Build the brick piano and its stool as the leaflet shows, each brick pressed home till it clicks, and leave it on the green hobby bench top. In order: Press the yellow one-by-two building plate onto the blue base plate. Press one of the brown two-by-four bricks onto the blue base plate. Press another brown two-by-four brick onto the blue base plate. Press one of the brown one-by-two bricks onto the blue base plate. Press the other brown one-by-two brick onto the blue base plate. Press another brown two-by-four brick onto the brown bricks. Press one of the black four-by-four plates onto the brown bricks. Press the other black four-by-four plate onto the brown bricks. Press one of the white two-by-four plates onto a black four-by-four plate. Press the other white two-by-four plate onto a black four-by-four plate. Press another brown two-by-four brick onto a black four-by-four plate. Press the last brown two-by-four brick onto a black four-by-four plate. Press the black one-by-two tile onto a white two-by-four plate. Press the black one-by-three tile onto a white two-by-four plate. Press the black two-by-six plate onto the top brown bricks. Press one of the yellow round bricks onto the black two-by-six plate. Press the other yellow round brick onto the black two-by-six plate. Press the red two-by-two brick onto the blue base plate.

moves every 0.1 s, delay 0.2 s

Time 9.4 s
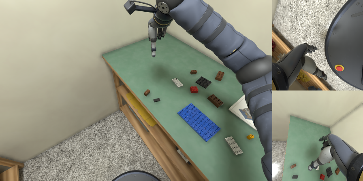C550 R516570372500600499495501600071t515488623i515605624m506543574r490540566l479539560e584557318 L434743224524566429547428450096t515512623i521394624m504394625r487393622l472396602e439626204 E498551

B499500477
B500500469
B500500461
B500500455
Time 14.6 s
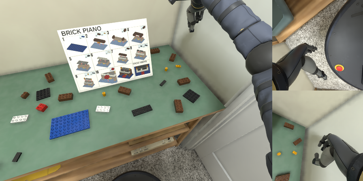C550 R566574411522597496514501599015t517526606i517568608m506543574r490540567l478539559e586549319 L434743225524566429547428449096t515512623i521394624m504394625r487393622l472396602e439626205 E498551

R499554500r500500499
R500553500
R500549499e501520495
R500543499e500516496
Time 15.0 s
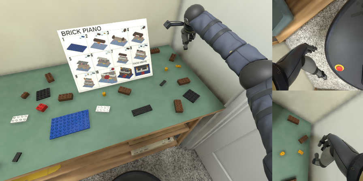C550 R566597411522597496514501599015t517526606i517568608m506543574r490540566l478539559e588562317 L434743225524566429547428449096t515512623i521394624m504394625r487393622l472396602e438626205 E498551

R501534500
R500526500
R499518500
R499514500
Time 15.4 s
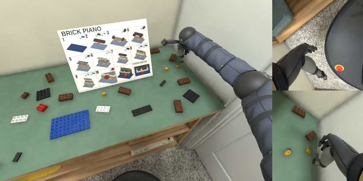C550 R566616411522597496514501599015t517526606i517568608m506543574r490540566l478539559e587570315 L434744226524566429547428449096t515512623i521394624m504394625r487393622l472396602e438626205 E498551

R500507500
R500502500
hold
hold
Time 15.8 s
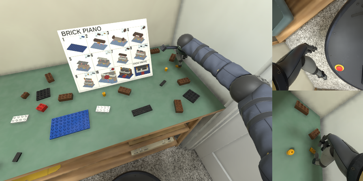C550 R566622411522597496514500599015t517526606i517568608m506543574r490540566l478539559e586572315 L434744225524566429547428449096t515512623i521394624m504394625r487393622l472396602e438626205 E498551

R499505500
R499511501
R499517501
R500519500501500499500
R500516500
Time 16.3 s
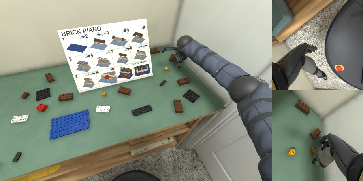C550 R566625411522597497514500599015t517526606i517568608m506543574r490540566l478539559e586573315 L434744226524566429547428449096t515512623i521394624m504394625r487393622l472396602e438626205 E498551

R500511500
hold
hold
R500504499
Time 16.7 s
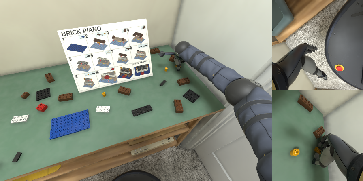C550 R566631412523597498514499599015t517526606i518567607m506543574r490540566l478539559e584576315 L434744226524566429547428449096t515512623i521394624m504394625r487393622l472396602e438626205 E498551

Ri499501501
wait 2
R500502499
R500501500t501504500i500497501
R500501500t501505500
Ri501496500
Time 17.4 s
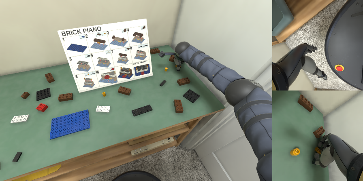C550 R566631412523597498514499599015t517526606i517568607m506543574r490540566l478539559e585576315 L434744226524566429547428449096t515512623i521394624m504394625r487393622l472396602e439626205 E498551

Ri500495500
R500501499t500501500
Rt500501500i500496501
Rt500502500i501496501
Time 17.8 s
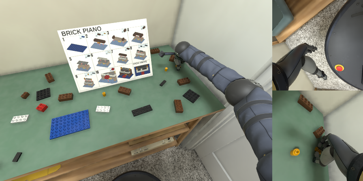C550 R566631412523597498514499599008t518530606i518564607m506543574r490540566l478539559e584576315 L434744226524566429547428449096t515512623i521394624m504394625r487393622l472396602e438626205 E498551

Rt500503500i501496500
Rt500503500i501495500
Rt500500499i500499499
Rt500502498i500497498m500500498r500500498l501501499
Rt501505497i501495497m500500497r500500497l501501497
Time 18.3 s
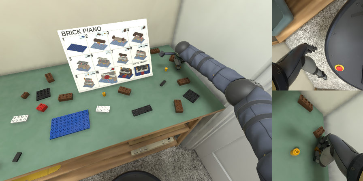C550 R566630411523597498514499599004t517532606i519559607m506543574r490540566l478539559e585576315 L434744226524566429547428449096t515512623i521394624m504394625r487393622l472396602e438626205 E498551

Rm500500497r500500497
Rt501506498i501494498m500500497r500500497l501500498
Rm500500497r500500497l500500498
Rm500500497r500500497l500500498
Rm500500497r500500497l500500498
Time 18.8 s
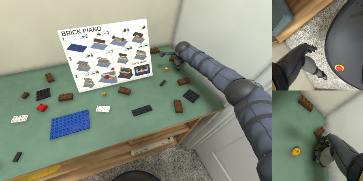C550 R566631411523597498514499599003t518533606i519560607m506543570r490540562l479540556e585576315 L434744226524566429547428449096t515512623i521394624m504394625r487393622l472396602e438626205 E498551

R500500500m500500497r500501497l500501498
R500496500
R498490499m500500497r500501498l500501498
R490481493500499501500t500504498i500496498m500501498
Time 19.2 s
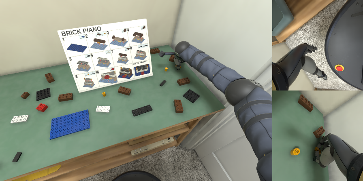C550 R566630411523597497514499599003t518533606i519559608m506543566r490541558l479540553e585576315 L434744226524566429547428449096t515512623i521394624m504394625r487393622l472396602e438626205 E498551

R481475486t500502499i500497499r499501499l500501499 L500500500
R471473478500498500500m500501501r499501500l500500501e510492499
R462475473t500503498i501496498e506493500
R458477471499498500500t500504498e501495501
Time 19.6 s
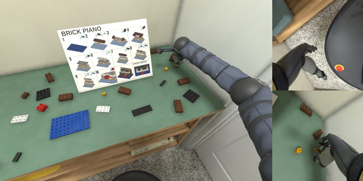C550 R560622407522598498512499599004t518533607i518559608m506544564r490542557l478541551e587575314 L434743226524566429547428449096t515512623i521394624m504394625r487393622l472396602e438626205 E498551

R457478470499498501500t500505497i501495497m500500499r500501499l500501499
R457479469499498501500
R457479469499498501500t501506497i501494497
R457479470499498501500m500500499
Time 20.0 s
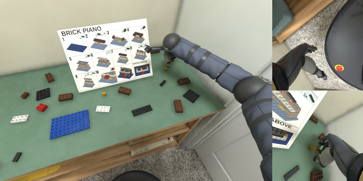C550 R545613396522598499509499600004t518533606i518559608m506545564r490542557l478541552e589572314 L434743226524566429547428449096t515512623i521394624m504394625r487393622l472396602e438626205 E498551

R457479470500498500500t500506497
R459480471500498500500e480493509
R463482474e481492508
R470486479499499501500
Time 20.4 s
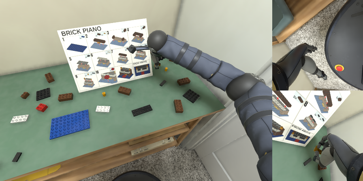C550 R525603381521598500506499600004t518533606i518559608m506545563r490543556l478542551e583572316 L434743226524566429547428449096t515512623i521394624m504394625r487393622l472396602e438626205 E498551

R476489484t500504498i500496498
R484492489499499500500t500503498
R490495493t500502499i500497499m500500501r500500501
R496498497m500500502l501499501
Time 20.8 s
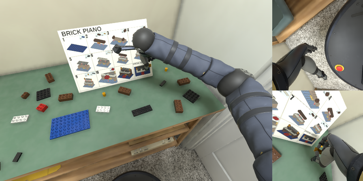C550 R513598372520598500505499600004t518533607i518559608m506545563r490543556l478542551e576570319 L434744226524566429547428449096t515512623i521394624m504394625r487393622l472396602e438626205 E498551

Rm500500503r500499502l501499502
hold
hold
R499500500 B500500504
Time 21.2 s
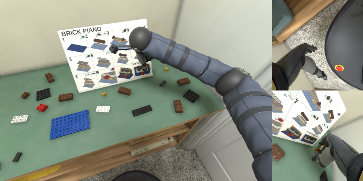C550 R511597371520598499504500600004t518533607i518559608m506545565r490542558l478541553e574569320 L434744226524566429547428449096t515512623i521394624m504394625r487393622l472396602e438626205 E498551

B500500517
B500500536
R498500500 L500500499 B500500552
B500500560
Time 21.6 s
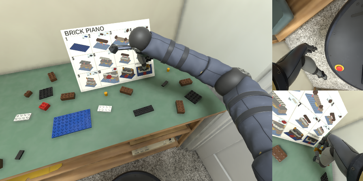C550 R511597371520598499504500600004t518533607i518559608m506545566r490542559l478541553e574569320 L434744226524566429547428449096t515512623i521394624m504394625r487393622l472396602e438626205 E498551

B500500562
L500500500 B500500556
B500500544
B500500527
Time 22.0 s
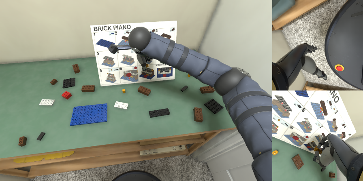C550 R511597371520598499504500600004t518533607i518559608m506545566r490542559l478541553e576569318 L434744225524566429547428449096t515512623i521394624m504394625r487393622l472396602e438626206 E498551

hold
R502500500
hold
L500500501
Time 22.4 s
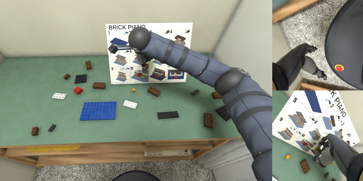C550 R511597371521598499504500600004t518533607i518559608m506545566r490542559l478541553e574569320 L434744225524566429547428449096t515512623i521394624m504394625r487393622l472396602e439626205 E498551

hold
L500500500
hold
hold
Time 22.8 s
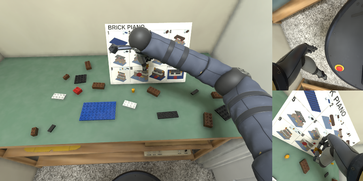C550 R511597371520598499504500600004t518533607i518559608m506545566r490542559l478541553e574569320 L434744226524566429547428449096t515512623i521394624m504394625r487393622l472396602e439626205 E498551

hold
R496501497
R490504493
R481507487500499500500
R473510481
R465513475500498501500e478502503
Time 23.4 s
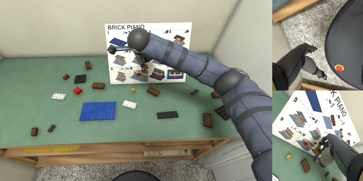C550 R509598370520598499504500600004t518533607i518559608m506545566r490542559l478541553e572570320 L434744225524566429547428449096t515512623i521394624m504394625r487393622l472396602e438626205 E498551

R459516471500498501500e476491505
R457517470500498500500i501497498e473484506
R457517469500498500500t500503498i501496498e468488504
R458517469500498501500t500504498m500500499r500501499l500500499e465499500
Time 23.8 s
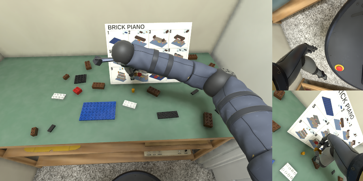C550 R495603360520598500502500600004t518533607i518559608m506545566r490542559l478541553e564570321 L434744225524566429547428449096t515512623i521394624m504394625r487393622l472396602e438626205 E498551

R457516469500498501500t500503498m500500498r500501498e463505497
R457517469500498501500t500502498i500497498e461499496
R458517470500498500500m500499500r500499500e461498494
R461518473500498500500m500500501r500500501
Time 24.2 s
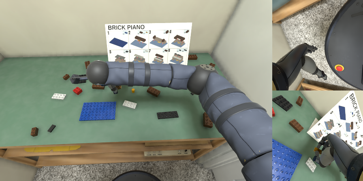C550 R476611346519598501499500600004t518533607i518559608m506545565r490543558l478541552e549568321 L434744226524566429547428449096t515512623i521394624m504394625r487393622l472396602e438626205 E498551

R466520475500498501500t500502499
R475520482m500500501r500500501l501500501
R484520489500499501500
R493516494e494512494
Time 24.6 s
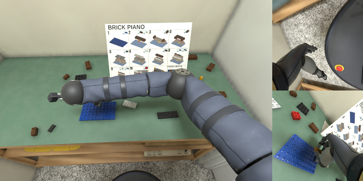C550 R460619334519598501496500600004t518533606i518559608m506544565r490542558l478541552e533570317 L434744226524566429547428449096t515512623i521394624m504394625r487393622l472396602e439626205 E498551

R498510498e499510496
R500505500
hold
R501501500
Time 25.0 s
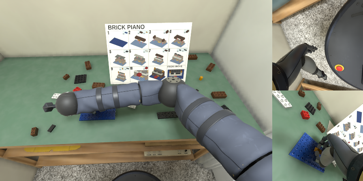C550 R455626331519598501495500600004t518533606i518559608m506544566r490542559l479541553e529575314 L434744225524566429547428449096t515512623i521394624m504394625r487393622l472396602e439626205 E498551

hold
R500500500
hold
hold
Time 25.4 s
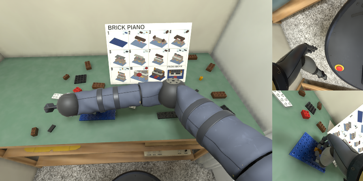C550 R455626331518598501495499600004t518533606i518559608m506544566r490542559l479541553e529576314 L434744226524566429547428449096t515512623i521394624m504394625r487393622l472396602e439626205 E498551

hold
R501500500499499507500
R501500501498499514500
R502500501498499517500
R502500501498499517500
R501501501498499517500
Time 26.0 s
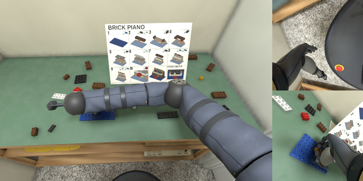C550 R455626331505600500494501600004t518533606i518559608m506544566r490542559l479541553e534577315 L434744226524566429547428449096t515512623i521394624m504394625r487393622l472396602e439626205 E498551

R501501501498499516500
R501501500499499510500e517506500
R501500500500500504500
hold
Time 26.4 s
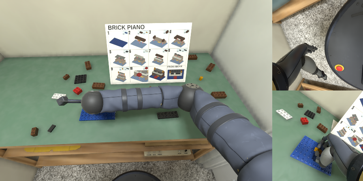C550 R455627331484599497492502600004t518533606i518559608m506544566r490542559l479541553e545583316 L434744226524566429547428449096t515512623i521394624m504394625r487393622l472396602e439626205 E498551

hold
R500501500
hold
hold
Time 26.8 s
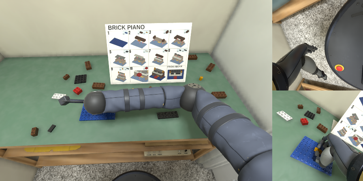C550 R455627331480598497492502600004t518533606i518559608m506544566r490542559l479541553e547583316 L434744226524566429547428449096t515512623i521394624m504394625r487393622l472396602e439626205 E498551

hold
R501501500499500500500
R502502500498501500500
R501503500
R500503500
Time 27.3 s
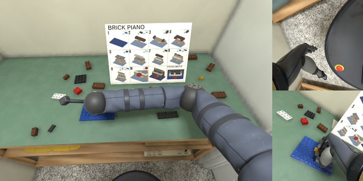C550 R455627331481598496492502600004t518533606i518559608m506544566r490542559l479541553e547583316 L434744226524566429547428449096t515512623i521394624m504394625r487393622l472396602e439626205 E498551

R500503500
R500503500
hold
Rt499503498
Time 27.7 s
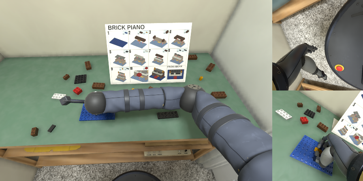C550 R455628331480598495493503600004t518533606i518559608m506544566r490542559l479541553e547584316 L434744226524566429547428449096t515512623i521394624m504394625r487393622l472396602e439626205 E498551

Ri501496498r500500499
Rt499504498i501495498m500501499l500500499
Rt500503498i501496498
R500500500t500501500i500499500m500500499
R500499500t500499500i500501500m500499501r500500501l500500501
Rt500497500i500502500
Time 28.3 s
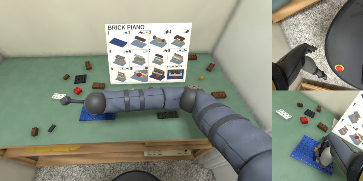C550 R455628331480598495493503600004t518533606i518559607m506545565r490542558l478541552e547584316 L434744226524566429547428449096t515512623i521394624m504394625r487393622l472396602e438626205 E498551

R500499500t500496500i499504500
R500498500t500498500m500500504r500500502l500500502
R500497500m500500506
R500494500i500501500m500500506r500500502l501498503
R500491500t500504500i501496500m500500505r500498506l501498505
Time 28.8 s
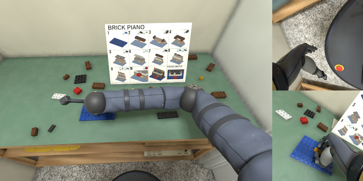C550 R455628331481598495493503600009t518529606i518563608m506544568r490542560l478541554e547584316 L434744226524566429547428449096t515512623i521394624m504394625r487393622l472396602e438626205 E498551

R500493499501501496500t500505500
R501497499502501492500i500495500
R501499499502501490500i500497500
R501499499502501491500t500502500
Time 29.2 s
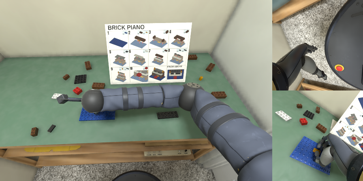C550 R455625331484599496494503600003t518533606i519560608m506544574r490540566l479539559e546583316 L434744225524566429547428449096t515512623i521394624m504394625r487393622l472396602e438626205 E498551

R500500499502500494500
Rt500499499i500498499
Rt500501498i501495498m500500498r500501498l500501498
Rt500499500i500500501m499500500r500501500l500501500
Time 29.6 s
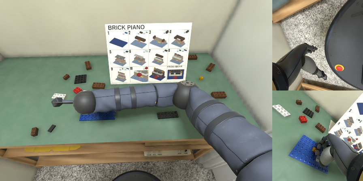C550 R456625331495600499495500600000t518536606i518558608m506544574r490540566l479539560e541580316 L434744226524566429547428449096t515512623i521394624m504394625r487393622l472396602e439626205 E498551

Rt500502500i500499500m500500499r500500499
Rt500502501i500501501m500500501r500500501l500499501
Rt500501500i500498499
Rt500503498i501496498m500500499r500500499l500500498
Rt499500500i500499500m500500501r500499500l501500500
Rt500502499i500498499m500500499r500500499l501500499
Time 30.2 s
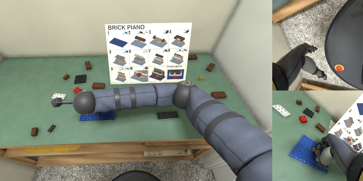C550 R456625331495600499495500600000t518537606i519556607m506544574r490541566l478539560e540580316 L434744226524566429547428449096t515512623i521394624m504394625r487393622l472396602e439626205 E498551

Rt500500502i499503502m500500501r500500501l500500501
hold
hold
R501501500500501500500
R501502500
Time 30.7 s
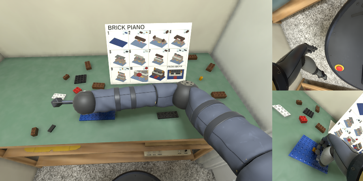C550 R456625331495600499495500600000t518538606i519555607m506543573r490540565l479539559e540580316 L434744226524566429547428449096t515512623i521394624m504394625r487393622l472396602e439626205 E498551

R500503500
R500504500e500498501
R500505499
R500505499
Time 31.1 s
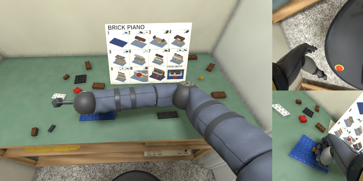C550 R456626331495600500495500600000t518538607i519556608m506544574r490540566l478539559e540581316 L434744226524566429547428449096t515512623i521394624m504394625r487393622l472396602e439626205 E498551

R500506499
R500506499
hold
R500504499i500499500
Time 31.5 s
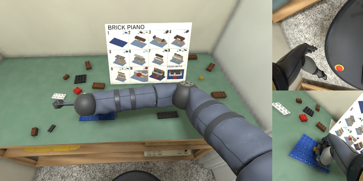C550 R456627331495600500495500600000t518538606i518556608m506544574r490540566l478539559e540580316 L434744226524566429547428449096t515512623i521394624m504394625r487393622l472396602e438626205 E498551

hold
hold
hold
R500501500t500496500i500502500
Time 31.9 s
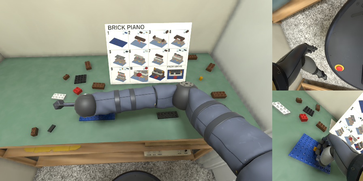C550 R456628331495600500496500600000t518538606i519556608m506544574r490540566l478539559e540581316 L434744226524566429547428449096t515512623i521394624m504394625r487393622l472396602e438626205 E498551

R501500500i500503500
R501499500t500496500
hold
R500499500t500500501
R500499500t500501500
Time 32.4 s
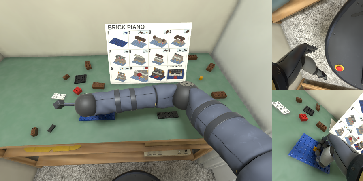C550 R456628331495600499495500600001t518535606i519559608m506544574r490540566l478539559e541581316 L434744226524566429547428449096t515512623i521394624m504394625r487393622l472396602e439626205 E498551

R500496500i500499500
R500492500
R500487500
R500484500
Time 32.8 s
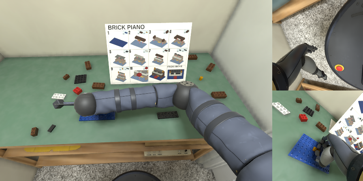C550 R456627331495600499495500600001t518535606i519559608m506544574r490540566l478539559e541580316 L434744225524566429547428449096t515512623i521394624m504394625r487393622l472396602e439626205 E498551

R500486500
R500491500
hold
R500499500
